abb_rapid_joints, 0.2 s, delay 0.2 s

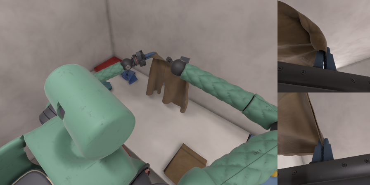R joints 92 28 -88 116 33 -79 -8, 807 70 536, 85 17 -50, 49 10 87, 3. L joints 21 53 -18 116 64 -5 85, 815 325 511, 81 -54 25, -23 10 97, 4. Torso joints 862. Base. Camera 19 -218 1124, 52 45 -73, 65 -76 0
T_ROB_R: MoveAbsJ [92.2,28.4,-88.4,116.3,33.4,-79.2,-8.1], vmax, fine, tool0;
T_ROB_R: g_MoveTo 3.1;
T_ROB_L: MoveAbsJ [20.9,53.5,-18.2,116.1,63.9,-5.0,84.6], vmax, fine, tool0;
T_ROB_L: g_MoveTo 4.0;
Set_torso [862.1];
Set_base [0.0,0.0,0.0];

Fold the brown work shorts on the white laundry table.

T_ROB_R: MoveAbsJ [92.2,28.4,-88.4,116.3,33.3,-79.2,-8.2], vmax, fine, tool0;
T_ROB_R: g_MoveTo 0.0;
T_ROB_L: MoveAbsJ [21.4,54.2,-19.1,116.4,37.0,-5.6,112.1], vmax, fine, tool0;
T_ROB_L: g_MoveTo 2.1;
Set_base [0.0,0.1,0.0];
